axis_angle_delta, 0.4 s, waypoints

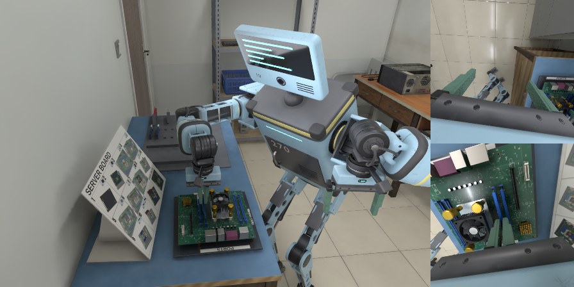R 548 -31 93, 2 -2 -100, 83 -56 3, 5. L 380 379 225, -1 0 -100, 71 -71 -1, 110. Base. Camera 1036 612 751, -57 -67 -48, -76 65 -1

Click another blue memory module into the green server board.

right position: -0.4 0.2 -0.7; rotation: 0.14 -0.99 0.03 0.5; gripper: 0.0
